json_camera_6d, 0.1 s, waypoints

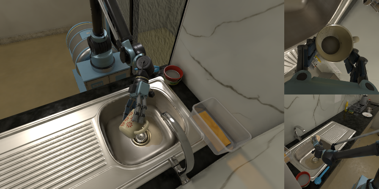R -40 102 626, -22 93 -28, 52 -13 -84, 79. Camera 1474, 7 -59 -80
{"arm": {"position": [-0.040, 0.102, 0.626], "rotation": [0.823, 0.332, 0.461, 0.523, -0.127, -0.843], "gripper": 0.079}}

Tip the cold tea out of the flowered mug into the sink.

{"arm": {"position": [-0.044, 0.120, 0.631], "rotation": [0.910, 0.149, 0.387, 0.384, 0.048, -0.922], "gripper": 0.060}}
